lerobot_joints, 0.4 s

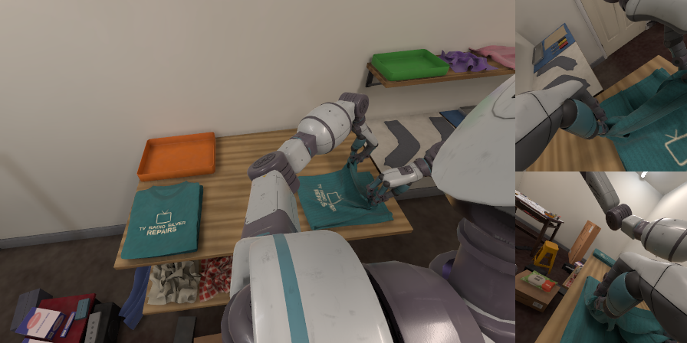R joints 80 67 -91 105 143 -44 -94, 538 -197 897, 0 41 -91, -1 91 41, 0, tips 21 44 153, 30 62 155, 5 61 154. L joints 81 -1 -66 56 68 -78 -40, 759 -199 896, 0 29 -96, 0 96 29, 0, tips 23 -50 154, 31 -68 155, 8 -65 155. Torso joints 520. Base. Camera -22 224 1660, 71 -2 -71, -9 -99 -6
{"right_j1.pos": 79.9, "right_j2.pos": 67.1, "right_j3.pos": -91.3, "right_j4.pos": 105.2, "right_j5.pos": 143.3, "right_j6.pos": -43.8, "right_j7.pos": -93.6, "right_grip.pos": 0, "right_thumb_x.pos": 20.6, "right_thumb_y.pos": 43.7, "right_thumb_z.pos": 152.8, "right_index_x.pos": 30.3, "right_index_y.pos": 61.5, "right_index_z.pos": 154.6, "right_middle_x.pos": 5.5, "right_middle_y.pos": 61.4, "right_middle_z.pos": 153.9, "left_j1.pos": 81.1, "left_j2.pos": -1.1, "left_j3.pos": -66.1, "left_j4.pos": 56.4, "left_j5.pos": 67.8, "left_j6.pos": -78.3, "left_j7.pos": -40.3, "left_grip.pos": 0, "left_thumb_x.pos": 23.3, "left_thumb_y.pos": -50.2, "left_thumb_z.pos": 154.3, "left_index_x.pos": 31.4, "left_index_y.pos": -68.2, "left_index_z.pos": 155.3, "left_middle_x.pos": 8.5, "left_middle_y.pos": -64.7, "left_middle_z.pos": 155.4, "t1.pos": 519.6, "forward.pos": 0.0, "left.pos": 0.0, "turn_left.pos": 0.0}

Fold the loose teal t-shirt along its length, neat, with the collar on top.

{"right_j1.pos": 71.5, "right_j2.pos": 67.2, "right_j3.pos": -86.0, "right_j4.pos": 98.6, "right_j5.pos": 151.2, "right_j6.pos": -49.2, "right_j7.pos": -105.6, "right_grip.pos": 0, "right_thumb_x.pos": 26.5, "right_thumb_y.pos": 81.8, "right_thumb_z.pos": 135.7, "right_index_x.pos": 27.8, "right_index_y.pos": 35.2, "right_index_z.pos": 141.4, "right_middle_x.pos": 7.0, "right_middle_y.pos": 49.8, "right_middle_z.pos": 147.1, "left_j1.pos": 84.6, "left_j2.pos": -6.6, "left_j3.pos": -75.7, "left_j4.pos": 46.3, "left_j5.pos": 73.3, "left_j6.pos": -73.3, "left_j7.pos": -41.4, "left_grip.pos": 0, "left_thumb_x.pos": 26.9, "left_thumb_y.pos": -91.3, "left_thumb_z.pos": 134.1, "left_index_x.pos": 28.5, "left_index_y.pos": -41.4, "left_index_z.pos": 143.1, "left_middle_x.pos": 7.3, "left_middle_y.pos": -50.7, "left_middle_z.pos": 148.0, "t1.pos": 518.5, "forward.pos": 0.0, "left.pos": 0.0, "turn_left.pos": 0.0}
